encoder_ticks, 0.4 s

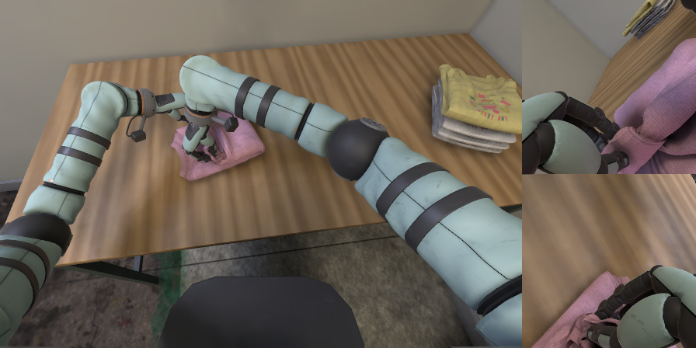R joints 79 1 -56 57 103 -102 -19, 469 124 51, 15 -32 -94, -40 84 -35, 0, tips 16 34 104, 20 46 105, 3 45 104. L joints 38 34 -11 81 101 -73 -30, 586 179 51, 19 -33 -92, -46 80 -39, 2, tips 14 -35 103, 22 -48 105, 4 -50 105. Torso joints 224. Base. Head 0 52. Camera 144 2 530, 49 0 -87, 0 -100 0
2950,2062,1416,2701,3221,888,1827,0,16,34,104,20,46,105,3,45,104,2475,2430,1926,2975,3201,1222,1702,2,14,-35,103,22,-48,105,4,-50,105,224,0,0,2048,2048,2639

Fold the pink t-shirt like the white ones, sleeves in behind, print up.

2950,2045,1408,2677,3207,895,1817,0,16,59,91,16,30,97,4,38,100,2460,2421,1936,2966,3208,1233,1666,0,16,-58,91,17,-33,98,4,-41,100,224,0,0,2048,2047,2639
